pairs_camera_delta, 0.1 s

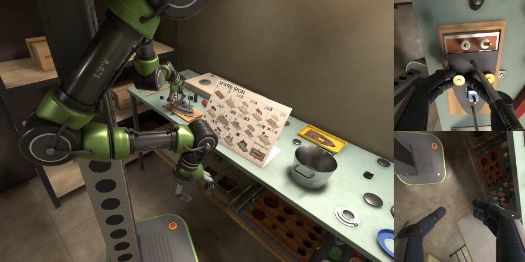R 3 205 781, 25 72 65, 90 -41 11, 49, tips 0 -34 146, 12 32 147, -12 32 147. L -121 -171 1458, -5 82 57, 82 -29 49, 19, tips 0 20 145, 12 -14 147, -12 -18 146. Base. Camera 775, 4 -81 -59

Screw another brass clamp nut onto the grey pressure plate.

R: position x=+0 y=+0 z=+0 grip=+1 thumb thumb_x=+0 thumb_y=+0 thumb_z=+0 index index_x=+0 index_y=+0 index_z=+0 middle middle_x=+0 middle_y=+0 middle_z=+0 | L: position x=+0 y=+0 z=+1 rotation rx=+1.7 ry=-22.6 rz=-16.3 grip=+1 thumb thumb_x=+0 thumb_y=+1 thumb_z=+0 index index_x=+0 index_y=+0 index_z=+0 middle middle_x=+0 middle_y=+0 middle_z=+0 | base forward=+0 left=+0 turn_left=+0.0
